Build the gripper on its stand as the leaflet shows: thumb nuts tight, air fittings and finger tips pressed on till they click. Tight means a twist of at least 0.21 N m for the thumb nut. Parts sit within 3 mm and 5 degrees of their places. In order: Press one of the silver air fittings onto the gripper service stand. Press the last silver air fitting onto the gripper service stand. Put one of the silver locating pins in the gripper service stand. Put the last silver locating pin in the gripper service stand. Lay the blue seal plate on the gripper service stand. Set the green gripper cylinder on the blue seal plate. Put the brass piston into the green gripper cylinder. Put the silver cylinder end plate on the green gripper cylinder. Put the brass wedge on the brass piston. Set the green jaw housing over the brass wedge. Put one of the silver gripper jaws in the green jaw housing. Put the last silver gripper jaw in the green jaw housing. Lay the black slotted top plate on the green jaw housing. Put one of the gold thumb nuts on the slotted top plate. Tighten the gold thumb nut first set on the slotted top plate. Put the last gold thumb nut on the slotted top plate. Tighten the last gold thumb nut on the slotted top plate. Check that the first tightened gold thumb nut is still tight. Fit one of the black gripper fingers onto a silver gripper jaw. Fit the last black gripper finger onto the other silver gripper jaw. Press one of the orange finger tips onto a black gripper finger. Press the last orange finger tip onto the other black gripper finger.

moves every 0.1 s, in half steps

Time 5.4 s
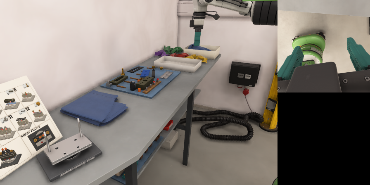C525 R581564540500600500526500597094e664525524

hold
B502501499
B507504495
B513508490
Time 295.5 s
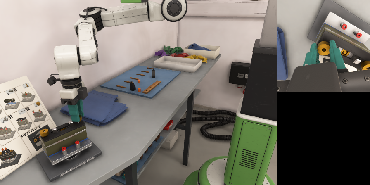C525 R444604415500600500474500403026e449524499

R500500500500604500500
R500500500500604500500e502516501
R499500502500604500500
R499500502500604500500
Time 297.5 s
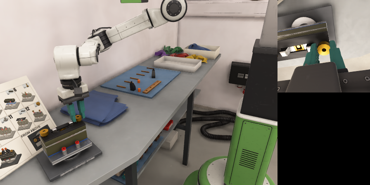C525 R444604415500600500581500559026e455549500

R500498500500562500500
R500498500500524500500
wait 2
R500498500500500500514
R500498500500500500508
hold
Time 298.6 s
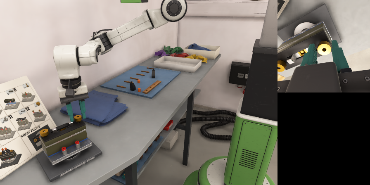C525 R443604415500600500590500543034e456551500

R500500500500456500500e493482502
R500498500500418500500
R500498500500400500500e487466503
R502500501500398500500
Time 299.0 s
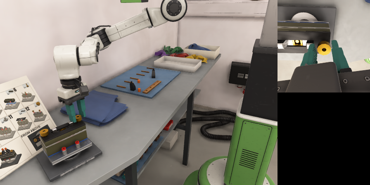C525 R443604415500600500551500586034e454546500

R500498500500398500500
R502498501500396500500e490470499
R500498500500396500500
R500500500500396500500e492472500
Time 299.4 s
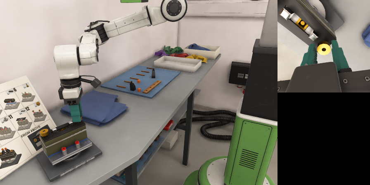C525 R443603415500600500477500597034e452540501

R500500500500396500500
R500498500500396500500e494476500
R502500501501396498500
R500498500500396500500e494474498
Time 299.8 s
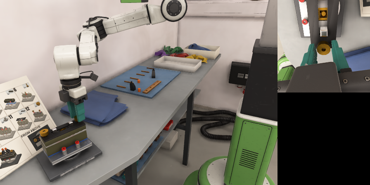C525 R443604415500600500416500554034e451536500

R500498500500398500500
R502500501500398500500e495476496
R500500500500396500500
R500498500500396500500e496478499
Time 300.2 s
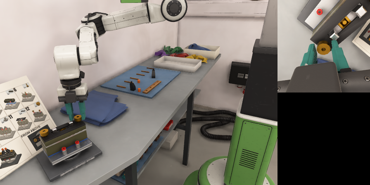C525 R443604415500600500402500481034e450531500

R500498500500396500500
R500500500500396500500e497482495
R502500501500396500500
R502498499500396500500e497478495
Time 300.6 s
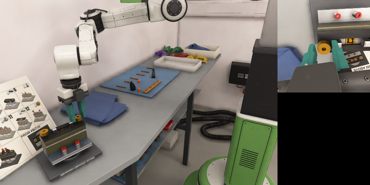C525 R444604415500600500442500418034e449527499

R500498500500396500500
R500498500500396500500
R500500500500398500500e499486498
R500500500500398500500
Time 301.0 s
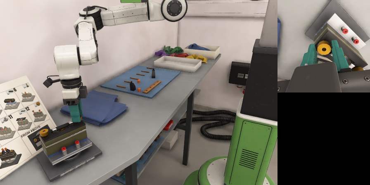C525 R443603415500600500515500401034e449523498

R500498500500396500500e499482498
R502500501500396500500
R500500500500396500500
R500500500498404499500e499490496
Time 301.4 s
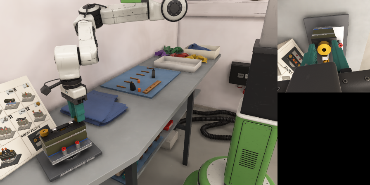C525 R443604415500600500579500439034e448521498

R500498500500440500500
R500498500500476500500
hold
R500500500500500500467
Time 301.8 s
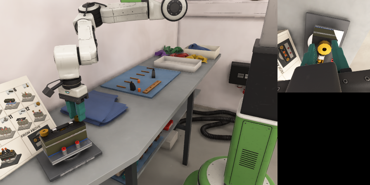C525 R443604415500600500589500455034e448519497

hold
hold
hold
hold
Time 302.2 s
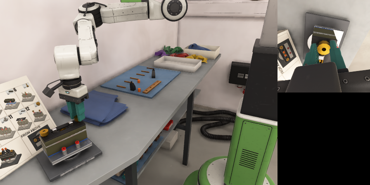C525 R444604415500600500589500455026e448519497

hold
R499498502500508500500
R499498502500544500500
R499500502500582500500e500508500
